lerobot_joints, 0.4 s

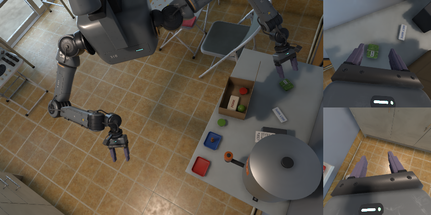R joints 43 37 -58 115 -64 -77 -49, 535 -153 157, 74 -9 -67, -12 -99 0, 60. L joints 49 114 -110 89 9 13 -80, 229 784 127, 61 20 -76, 32 -95 0, 72. Torso joints 476. Base. Camera 845 258 1217, -46 -14 -88, 12 97 -22
{"right_j1.pos": 42.5, "right_j2.pos": 37.3, "right_j3.pos": -58.1, "right_j4.pos": 114.8, "right_j5.pos": -64.3, "right_j6.pos": -77.0, "right_j7.pos": -48.6, "right_grip.pos": 64, "left_j1.pos": 49.4, "left_j2.pos": 114.2, "left_j3.pos": -109.8, "left_j4.pos": 89.1, "left_j5.pos": 9.1, "left_j6.pos": 13.0, "left_j7.pos": -79.7, "left_grip.pos": 76, "t1.pos": 476.2, "forward.pos": 0.0, "left.pos": 0.0, "turn_left.pos": 0.0}

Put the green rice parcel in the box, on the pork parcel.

{"right_j1.pos": 42.7, "right_j2.pos": 37.4, "right_j3.pos": -58.5, "right_j4.pos": 114.8, "right_j5.pos": -63.9, "right_j6.pos": -77.0, "right_j7.pos": -48.6, "right_grip.pos": 64, "left_j1.pos": 53.5, "left_j2.pos": 106.6, "left_j3.pos": -118.6, "left_j4.pos": 81.0, "left_j5.pos": 13.2, "left_j6.pos": 12.7, "left_j7.pos": -77.5, "left_grip.pos": 76, "t1.pos": 476.8, "forward.pos": 0.0, "left.pos": 0.0, "turn_left.pos": 0.0}
